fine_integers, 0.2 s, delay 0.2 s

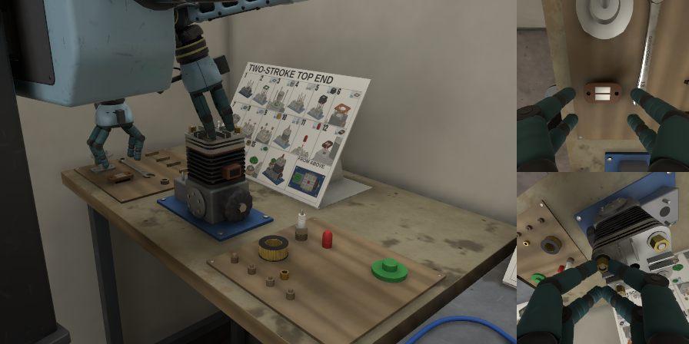R 345 11 194, 25 -19 -95, 60 80 0, 7, tips 19 -12 130, 19 12 131, -19 4 130, -19 -6 130. L 359 360 62, 0 0 -100, 98 -21 0, 64, tips 18 40 131, 19 -40 131, -19 -40 131, -19 40 131. Base. Camera -278 -561 412, 74 57 -34, 61 -79 0
34507,1096,19445,8994,26900,-1474,738,1863,-1190,12976,1857,1168,13054,-1857,425,13024,-1857,-630,12994,35938,36010,6242,24386,19765,-20,6386,1830,4013,13130,1857,-3993,13130,-1857,-3991,13081,-1857,3984,13094,0,0,0

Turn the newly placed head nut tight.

33878,652,19505,15509,24090,-2557,0,1863,-27,12514,1857,-833,12072,-1857,-1386,11965,-1857,1124,12030,35919,36004,6249,24385,19764,-16,6409,1841,3973,13108,1857,-3970,13130,-1857,-4040,13066,-1857,4018,13094,1,1,-1
